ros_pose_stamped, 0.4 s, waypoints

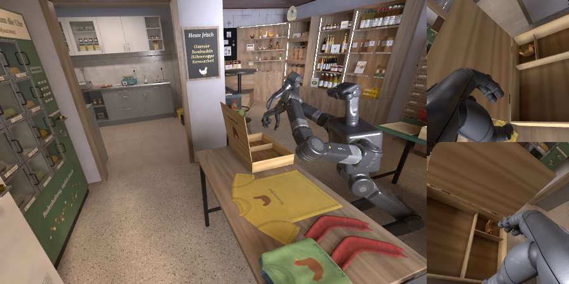R 437 -243 1149, 0 0 -100, 98 18 0, 96, tips 15 -12 123, 21 106 124, 4 106 125, -13 107 122, -28 104 102. L 499 23 1107, 2 -1 -100, -80 60 -2, 44, tips 15 -17 125, 24 -77 126, 7 -76 126, -10 -40 66, -22 -39 60. Base. Camera 629 1181 1543, 17 -89 -42, -98 -17 -6
right_pose: {position: {x: 0.4368, y: -0.2427, z: 1.1487}, orientation: {x: -0.639, y: -0.769, z: -0.001, w: 0.002}}
right_gripper: {position: 0.0960}
right_thumb: {thumb_x: 0.0150, thumb_y: -0.0120, thumb_z: 0.1231}
right_index: {index_x: 0.0211, index_y: 0.1056, index_z: 0.1242}
right_middle: {middle_x: 0.0040, middle_y: 0.1063, middle_z: 0.1253}
right_ring: {ring_x: -0.0125, ring_y: 0.1067, ring_z: 0.1216}
right_little: {little_x: -0.0281, little_y: 0.1044, little_z: 0.1022}
left_pose: {position: {x: 0.4993, y: 0.0230, z: 1.1068}, orientation: {x: -0.444, y: 0.896, z: -0.008, w: 0.005}}
left_gripper: {position: 0.0439}
left_thumb: {thumb_x: 0.0155, thumb_y: -0.0174, thumb_z: 0.1247}
left_index: {index_x: 0.0237, index_y: -0.0767, index_z: 0.1258}
left_middle: {middle_x: 0.0068, middle_y: -0.0760, middle_z: 0.1255}
left_ring: {ring_x: -0.0099, ring_y: -0.0403, ring_z: 0.0661}
left_little: {little_x: -0.0217, little_y: -0.0390, little_z: 0.0597}
base: {forward: 0.0000, left: 0.0000, turn_left: 0.000}

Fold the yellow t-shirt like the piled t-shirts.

right_pose: {position: {x: 0.4361, y: -0.2409, z: 1.1492}, orientation: {x: -0.640, y: -0.768, z: 0.000, w: 0.002}}
left_pose: {position: {x: 0.4986, y: 0.0237, z: 1.1074}, orientation: {x: -0.445, y: 0.896, z: -0.008, w: 0.005}}
left_gripper: {position: 0.0444}
left_thumb: {thumb_x: 0.0156, thumb_y: -0.0177, thumb_z: 0.1247}
left_index: {index_x: 0.0237, index_y: -0.0768, index_z: 0.1257}
left_middle: {middle_x: 0.0068, middle_y: -0.0761, middle_z: 0.1255}
left_ring: {ring_x: -0.0099, ring_y: -0.0403, ring_z: 0.0658}
left_little: {little_x: -0.0214, little_y: -0.0387, little_z: 0.0594}
base: {forward: -0.0278, left: 0.0976, turn_left: -0.045}
